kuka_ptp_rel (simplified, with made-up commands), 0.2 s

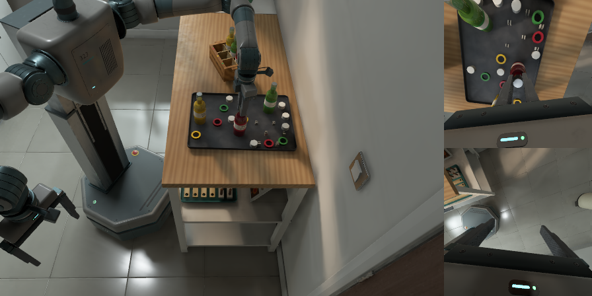R joints 6 101 6 113 105 -96 24, 415 -552 1150, 0 0 -100, 0 -100 0, 128. L joints 97 39 -100 101 -86 83 103, 616 211 1015, -1 0 -100, 68 -73 0, 24. Torso joints 762. Base. Camera 903 -629 1941, -24 54 -80, 89 45 4

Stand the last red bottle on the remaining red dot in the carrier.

R: PTP_REL {A1 0.29, A2 -0.12, A3 -0.14, A4 0.07, A5 -0.06, A6 -0.15, A7 0.04}
L: PTP_REL {A1 2.45, A2 1.74, A3 1.21, A4 1.59, A5 2.07, A6 2.45, A7 -0.18}
L: GRIP(0.0)
